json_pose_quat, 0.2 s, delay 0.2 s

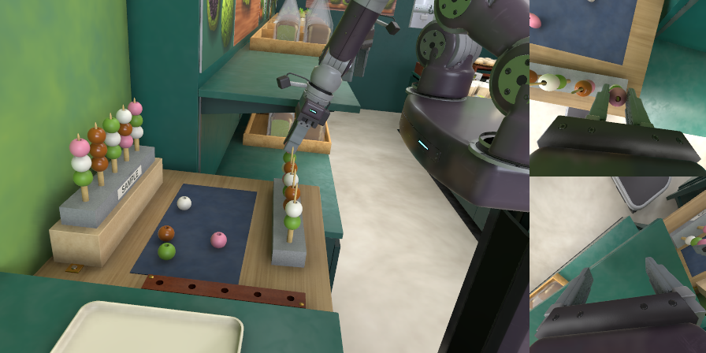R 219 -405 259, 0 0 -100, 43 90 0, 94. L 372 -184 114, 35 2 -94, 5 -100 0, 31. Base. Camera 393 740 450, 3 -91 -42, -99 -8 9
{"right": {"position": [0.219, -0.405, 0.259], "rotation": [0.002, 0.222, 0.975, 0.001], "gripper": 0.094}, "left": {"position": [0.372, -0.184, 0.114], "rotation": [0.005, -0.984, -0.025, -0.177], "gripper": 0.031}, "base": [0.000, 0.000, 0.000]}

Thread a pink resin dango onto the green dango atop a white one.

{"right": {"position": [0.218, -0.405, 0.259]}, "left": {"gripper": 0.042}}
